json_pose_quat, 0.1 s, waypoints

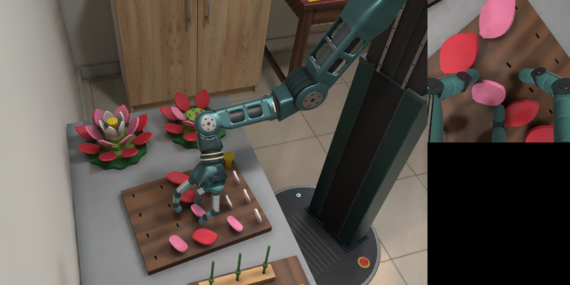R 557 -57 68, 44 4 -90, 12 -99 2, 63, tips 0 -40 153, 35 20 153, -35 20 153. Base. Camera 913 504 1057, -40 -55 -74, -83 56 3
{"arm": {"position": [0.557, -0.057, 0.068], "rotation": [0.004, -0.972, -0.061, -0.225], "gripper": 0.063, "thumb": [0.000, -0.040, 0.153], "index": [0.035, 0.020, 0.153], "middle": [-0.035, 0.020, 0.153]}, "base": [0.000, 0.000, 0.000]}

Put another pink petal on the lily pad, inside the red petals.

{"arm": {"position": [0.558, -0.057, 0.068], "rotation": [0.005, -0.973, -0.059, -0.225], "gripper": 0.061, "thumb": [0.000, -0.038, 0.153], "index": [0.034, 0.019, 0.153], "middle": [-0.033, 0.019, 0.153]}}
